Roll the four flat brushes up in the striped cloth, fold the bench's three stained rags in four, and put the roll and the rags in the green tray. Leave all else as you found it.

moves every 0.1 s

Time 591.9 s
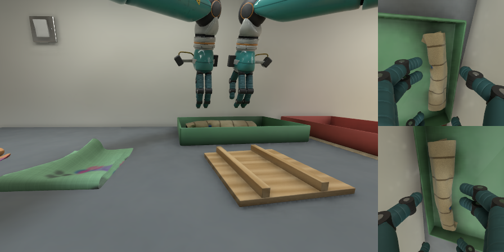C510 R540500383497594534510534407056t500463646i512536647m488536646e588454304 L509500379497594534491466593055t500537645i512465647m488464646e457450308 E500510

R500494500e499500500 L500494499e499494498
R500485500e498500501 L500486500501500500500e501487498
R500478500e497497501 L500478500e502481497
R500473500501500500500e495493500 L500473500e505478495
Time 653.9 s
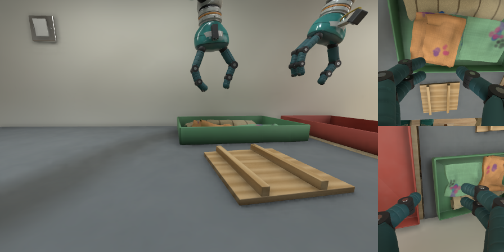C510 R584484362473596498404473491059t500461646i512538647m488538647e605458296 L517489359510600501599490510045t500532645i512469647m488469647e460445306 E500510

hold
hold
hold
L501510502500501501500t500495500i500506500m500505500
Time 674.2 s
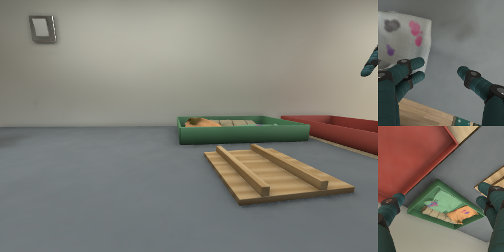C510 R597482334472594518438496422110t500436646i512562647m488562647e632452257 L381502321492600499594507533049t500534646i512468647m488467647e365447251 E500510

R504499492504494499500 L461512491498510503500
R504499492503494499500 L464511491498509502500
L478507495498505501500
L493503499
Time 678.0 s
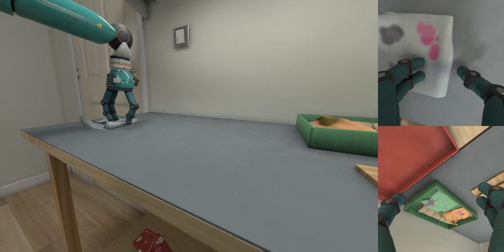C512 R640481258488594532407500464110t500436646i512562647m488562647e624449172 L444520375490599503592510463047t500533646i512468647m488468647e399448320 E534512

L500506500
L500507500
L500506500
L500503500
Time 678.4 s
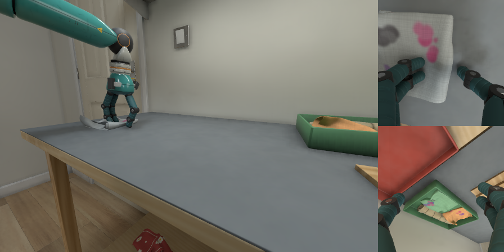C512 R640481258488594532407500464110t500436646i512562647m488562647e624449172 L445522375490599503592510463047t500533645i512468647m488468647e399449321 E534512

Lt500501500
hold
hold
L499502501501500501500t500498500i500503499m500502500
L498502501t500493499i500506499m500506499
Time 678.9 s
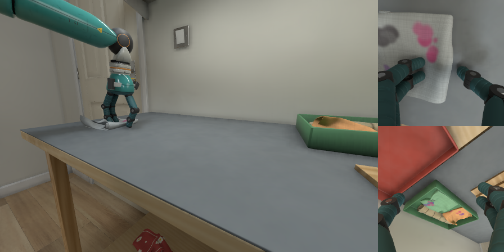C512 R640481258488594532407500464110t500436646i512562647m488562647e624449172 L445522375490599504592511463046t500532645i512469647m488469647e399449321 E534512

Lt500486497i500511498m500511498
L497502501500500502500t500484496i500511497m500511497
L497501501t500481494i500514496m500514496
L498500501501500501500t500484494i500514496m500514496
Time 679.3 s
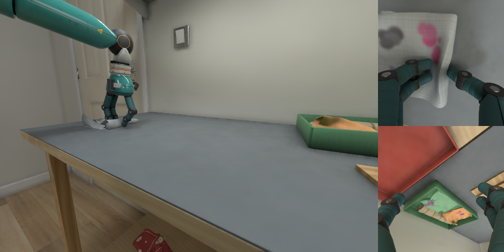C512 R640481258488594532407500464110t500436646i512562647m488562647e624449172 L444523375488599504592512463015t500514641i512483643m488482643e399449321 E534512

L498500501501500501500t500489497i500511498m500511498
L498500501501500502500t500495500
L498500501t500499502i500503501m500503501
L498501501501500502500i500503501
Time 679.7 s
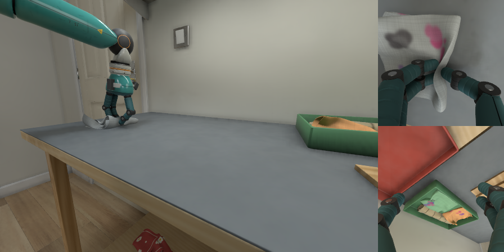C512 R640481258488594532407500464110t500436646i512562647m488562647e624449172 L443522376487599505592515463002t500509640i512489643m488489643e399449321 E534512

L497501501501500502500m500502501
L497501501500500502500t500497500i500504499m500503500
L497501501500500503500t500493498i500507498m500506499
L497502501501500503500t500491497i500508497m500507498
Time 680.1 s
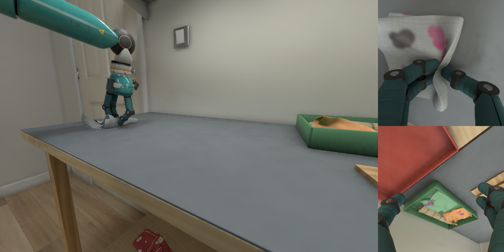C512 R640481258488594532407500464110t500436646i512562647m488562647e624449172 L442522376483598506591518463001t500508641i512490644m488491644e399449321 E534512

Lt500489496i500510496m500509497
L498502500501499502500t500488496i500511496m500509497
L497503501t500488495m500509496
L498503501500500502500i500512496m500510496
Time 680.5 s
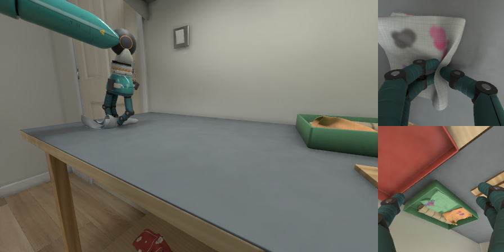C512 R640481258488594532407500464110t500436646i512562647m488562647e624449172 L442522376481598508591521464000t500507641i512490645m488491644e400449321 E534512

L498504501500500502500t500488495i500513495
L498504501
Lm500511496
L497504501500500501500t500487494
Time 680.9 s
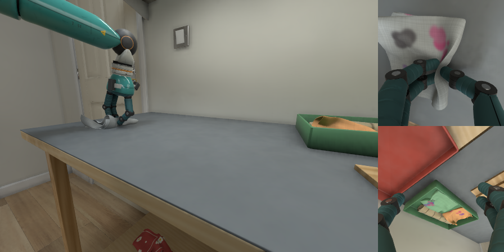C512 R640481258488594532407500464110t500436646i512562647m488562647e624449172 L442522376480598508590522463000t500507642i512490645m488492644e400449322 E534512

hold
Li500514494
Lm500511495
hold
Lt500486493
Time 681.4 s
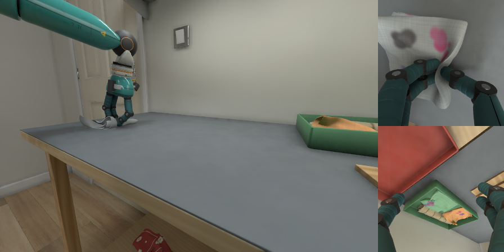C512 R640481258488594532407500464110t500436646i512562647m488562647e624449172 L441523376479597508590522463000t500508642i512490645m488492645e400449322 E534512

hold
L500500500
L499497501500500499500
L497493501
L497491501500500498500
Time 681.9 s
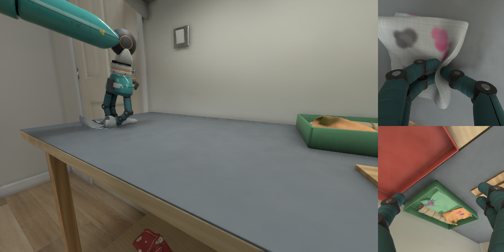C512 R640481258488594532407500464110t500436646i512562647m488562647e624449172 L441521376480598508590522463000t500507642i512490645m488492645e399449321 E534512

L497491501499500498500
L497491501499500498500
L498491501499500498500
L498491501
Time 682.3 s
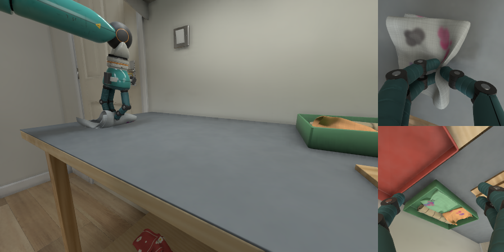C512 R640481258488594532407500464110t500436646i512562647m488562647e624449172 L440518377483598507591518463000t500507642i512490645m488492645e398448320 E534512

L497491501499500499500
L497491501499500498500
L497491502500500498500
L497490502499499498500
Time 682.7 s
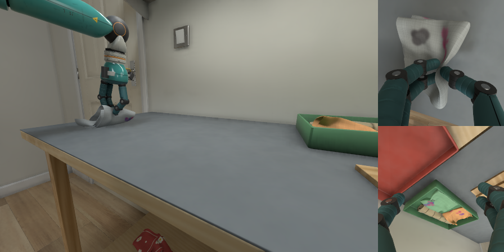C512 R640481258488594532407500464110t500436646i512562647m488562647e624449172 L439514377485599506591516463000t500507642i512490645m488492645e397447318 E534512

L496489501499500498500
L495488501499500497500
L495487501499500497500
L496487502499500498500
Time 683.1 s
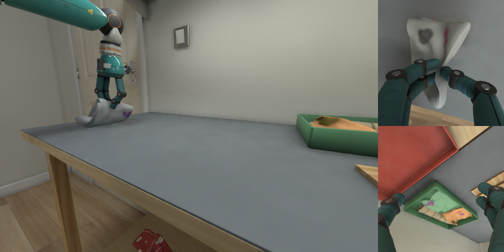C512 R640481258488594532407500464110t500436646i512562647m488562647e624449172 L437508378489599504592512463000t500507642i512490645m488492645e396447317 E534512

L496488502499500498500
L496488502499500497500
L495487502499500497500
L495487502499500498500
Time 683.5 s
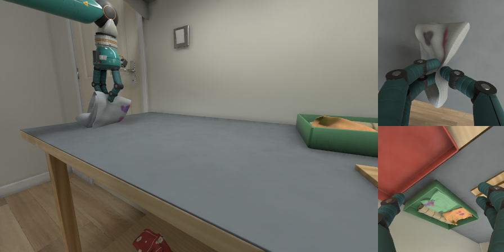C512 R640481258488594532407500464110t500436646i512562647m488562647e624449172 L435503379493600503593507463000t500507642i512491645m488492645e395446316 E534512

L496488501499500498500
L501487500499502498500
L506485499499505498500
L508484498499506499500
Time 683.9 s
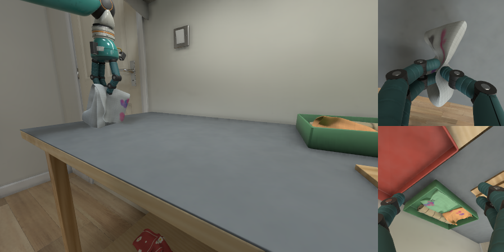C512 R640481258488594532407500464110t500436646i512562647m488562647e624449172 L435497379496600501591504459000t500507642i512491645m488492645e396446316 E534512

L509484497499506499500
L509485497499506498500
L508485498499505498500m500512495
L507485498499505499500
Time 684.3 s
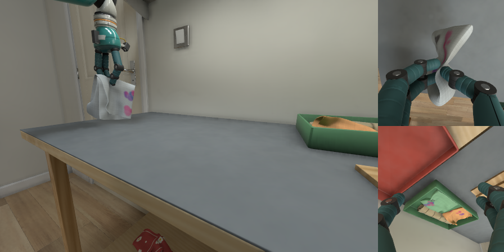C512 R640481258488594532407500464110t500436646i512562647m488562647e624449172 L439490378499600500588501452000t500507642i512491645m488492645e397446317 E534512

L509485498499506499500
L516490495499508499500i500512495
L523494493500509500500
L526496492500510500500
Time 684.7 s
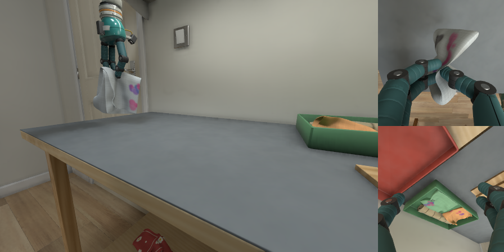C512 R640481258488594532407500464110t500436646i512562647m488562647e624449172 L446485375500600500581500442000t500507642i512493645m488493645e400445320 E534512

L526497492500510500500t500486493
L526497491500510500500
L526497491500509500500
L525497492500509499500m500512495
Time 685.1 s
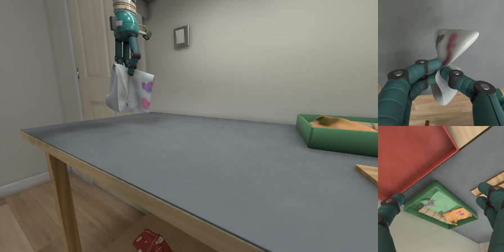C512 R640481258488594531407500464110t500436646i512562647m488562647e624449172 L457484372499600500572500431000t500506642i512493645m488492645e404445324 E534512

L525497492500510499500e511496507
L526497492500510500500
L526496491500510500500
L526497491499510500500
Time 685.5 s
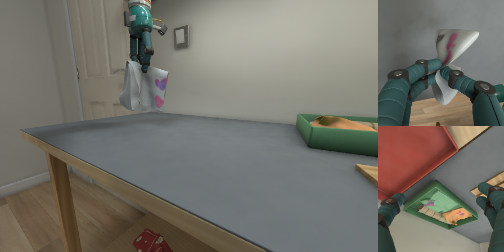C512 R640481258488594531407500464110t500436646i512562647m488562647e624449172 L468482368500600500561500420000t500507642i512493645m488493645e409444327 E534512

L525497492500510500500
L525497492500509500500
L524497492500509500500
L515498495
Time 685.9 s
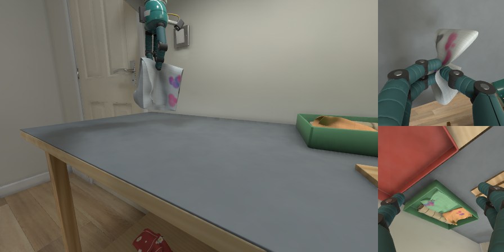C512 R640481258488594531407500464110t500436646i512562647m488562647e624449172 L479481364499600500548500412000t500507642i512493645m488493645e416443331 E534512

L505499499
hold
hold
hold
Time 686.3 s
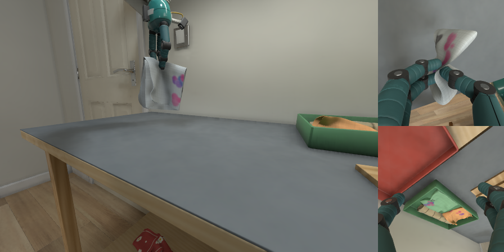C512 R640481258488594532407500464110t500436646i512562647m488562647e624449172 L481481364500600500547500412000t500507642i512493645m488493645e417443331 E534512

hold
hold
hold
hold
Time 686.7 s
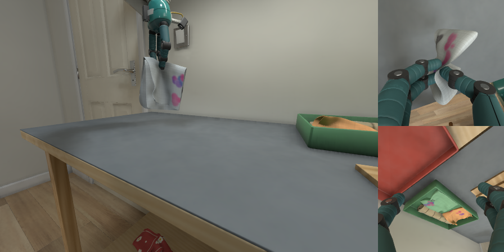C512 R640481258488594532407500464110t500436646i512562647m488562647e624449172 L481481364500600500547500412000t500507642i512493645m488493645e417443331 E534512

hold
hold
hold
hold
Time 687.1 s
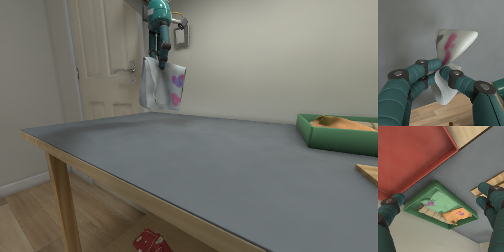C512 R640481258488594532407500464110t500436646i512562647m488562647e624449172 L480481364500600500548500412000t500507642i512493645m488493645e417443331 E534512

hold
hold
hold
hold
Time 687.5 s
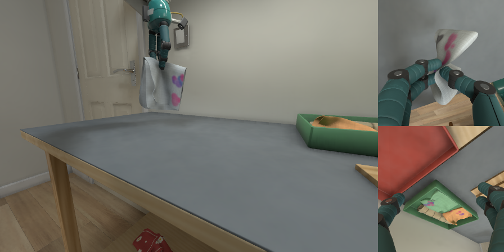C512 R640481258488594532407500464110t500436646i512562647m488562647e624449172 L480481364500600500548500412000t500507642i512493645m488493645e417443331 E534512

hold
hold
hold
hold
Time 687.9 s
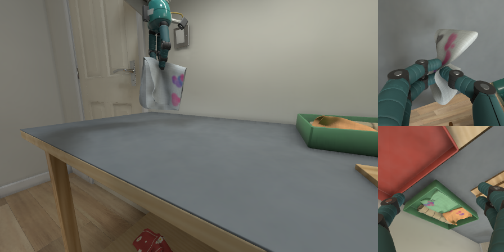C512 R640481258488594532407500464110t500436646i512562647m488562647e624449172 L480481364500600500548500412000t500507642i512493645m488493645e417443331 E534512

hold
hold
E494499
E472497
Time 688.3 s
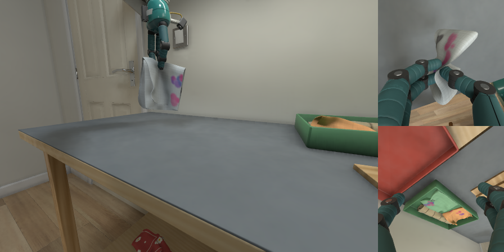C512 R639481260487594531407500463110t500436646i512562647m488562647e625449174 L479481364500600500549500413000t500507642i512493645m488493645e415443330 E533512

E440495
E407492
E384490
E375489
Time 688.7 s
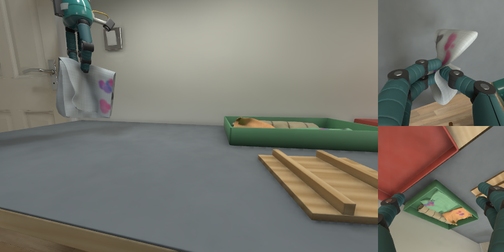C510 R616482311476594524429500430110t500436646i512562647m488562647e636450227 L427481345500600500579500438000t500507642i512493645m488493645e382444290 E511510

E384490
E408492
E444495
hold
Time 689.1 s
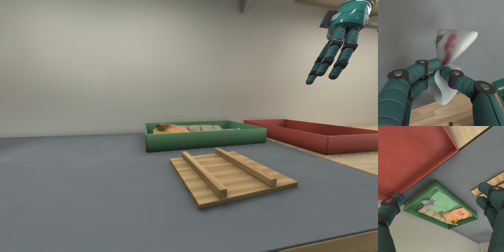C508 R576482349469594514459500409110t500436646i512562647m488562647e626451277 L389482311500600500596500472000t500507642i512493645m488493645e367445242 E489508

hold
hold
hold
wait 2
L511499506501503501500
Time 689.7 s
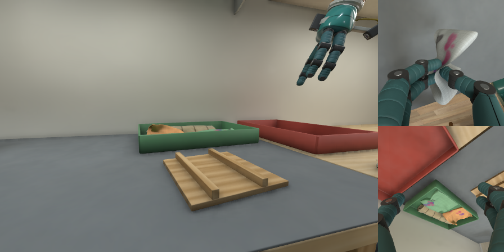C508 R574482350469594513461500408110t500436646i512562647m488562647e625451279 L387482308500600500596500473000t500507642i512493645m488493645e367445240 E488508

L522499512502506503500
L527499515502507504500
L526498515502507503500
L526498515502507503500
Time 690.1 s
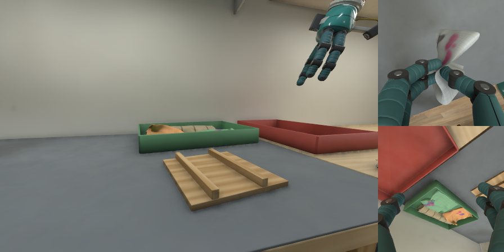C508 R574482350469594513461500408110t500436646i512562647m488562647e625451279 L398482314495600503593505464000t500506642i512493645m488493645e370444248 E488508

L525498514502507503500e511493520
L526498514502507503500
L526498514502507503500
L526499514502507503500
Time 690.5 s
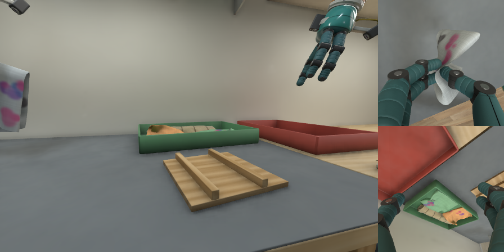C508 R574483350469594513461500408110t500436646i512562647m488562647e625451279 L409481321491599506589511455000t500506642i512493645m488493645e375442256 E488508

L525499515502507503500
L525499515502507503500t500486493
L525498514502507504500
L526498514502506504500
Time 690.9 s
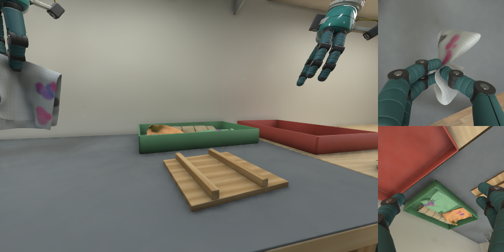C508 R574483350469594513461500408110t500436646i512562647m488562647e625451279 L420480327486599510582517446000t500506643i512493645m488493645e381441266 E488508

L526499514502506503500i500513495
L525499514502507503500i500513494
L525498514502507503500
L525499514502507503500t500485493e520494516
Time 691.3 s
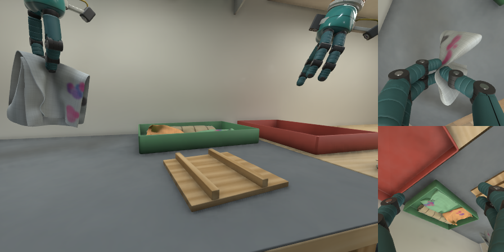C508 R574483350469594513461500408110t500436646i512562647m488562647e625451279 L431480333483597514576522439000t500506643i512493645m488493645e389440274 E488508

L525499514502507503500
L524499515503506503500m500513495
L522499515504506503500t500485492i500514494m500513494
L521500515505506502500m500514494
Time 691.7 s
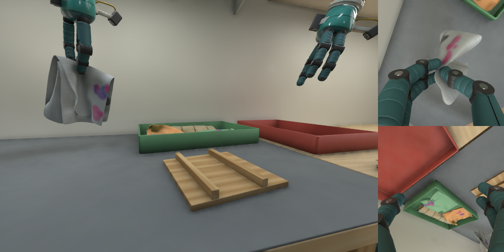C508 R574482350469594513461500408110t500436646i512562647m488562647e625451279 L442479340480596520568529433000t500506643i512493646m488492645e398439280 E488508

L521500515505505502500
L521500515504505502500i500514493
L521500515504506502500
L521499515504506502500
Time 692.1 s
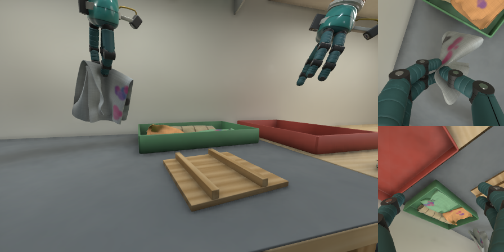C508 R574482350469594513461500408110t500436646i512562647m488562647e625451279 L451479347479594528561535429000t500506643i512493646m488492645e405439285 E488508

L521499515505506502500
L521500515505506502500
L521500515504505503500
L521500515504505502500
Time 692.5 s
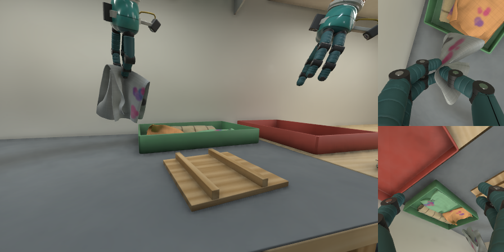C508 R574482350469594513461500408110t500436646i512562647m488562647e625451279 L460479354478591535554542427000t500506643i512493646m488492645e414439289 E488508

L521500515504506502500
L520500515505506502500
L521500515505506502500
L521500515504505503500
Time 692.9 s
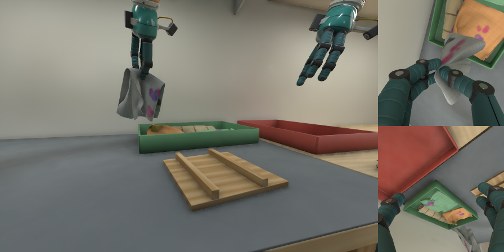C508 R574482350469594513461500408110t500436646i512562647m488562647e625451279 L469479360479588543546548425000t500506643i512493646m488492645e422439292 E488508

L521499515504505503500
L521499515505506502500
L520500515505506502500
L520500515504506502500
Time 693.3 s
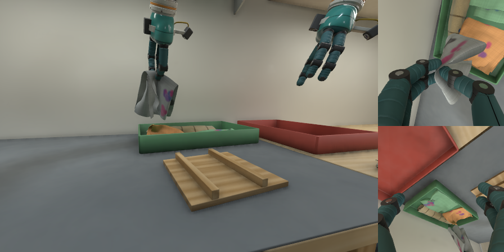C508 R574482350469594513461500408110t500436646i512562647m488562647e625451279 L479479367479584550538554425000t500506643i512493646m488492645e431440294 E488508

L521500515504505502500
L519501513504503501500
L516501511505502500500
L514501510505502500500
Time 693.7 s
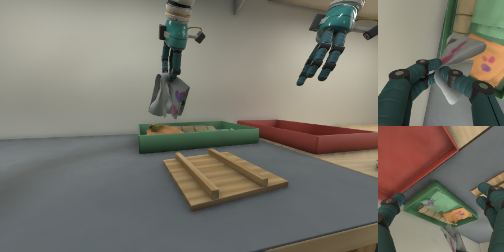C508 R574483350469594513461500408110t500436646i512562647m488562647e625451279 L487479373481580556533559426000t500506643i512493646m488492645e439441295 E488508

L515502510504501500500
L515502510504501500500
L515502510504501500500
L515502510504501500500
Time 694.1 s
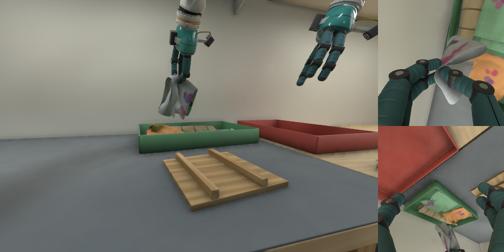C508 R574483350469594513461500408110t500436646i512562647m488562647e625451279 L493480378482577561532564429000t500506643i512493646m488492645e446443296 E488508

L515502510504501500500
L515502510505501500500
L515502510505501501500
L516502510504501501500
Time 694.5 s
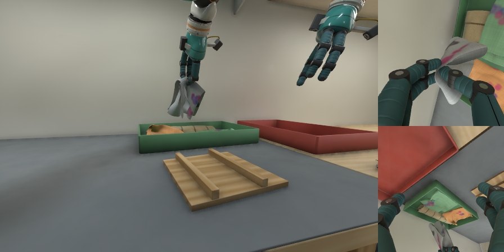C508 R574482350469594513461500408110t500436646i512562647m488562647e625451279 L500481382482573566530568433000t500506643i512493646m488492645e453445295 E488508

L515502510504501500500
L515502510504501500500
L515502510504501500500
L515502510505501500500
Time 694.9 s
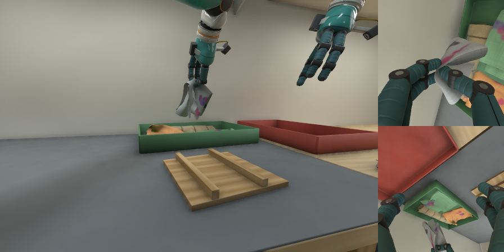C508 R574482350469594513461500408110t500436646i512562647m488562647e625451279 L507481387483569570529572437000t500506643i512493646m488492645e463448294 E488508

L515502510505501500500
L515502510504501500500
L514502509504501500500
L509501506
